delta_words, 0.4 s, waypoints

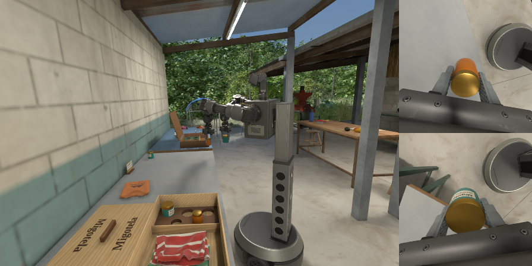R 239 423 1834, 0 100 1, 71 0 -70, 59. L 66 422 1750, 0 100 0, 83 0 -56, 47. Base. Camera 602, -1 19 98, 100 5 0

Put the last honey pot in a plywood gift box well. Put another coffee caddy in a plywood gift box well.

R left 2 down 1 away 1 tipaway 0 close 10 L left 2 down 1 away 1 tipaway 0 close 10 B501500530
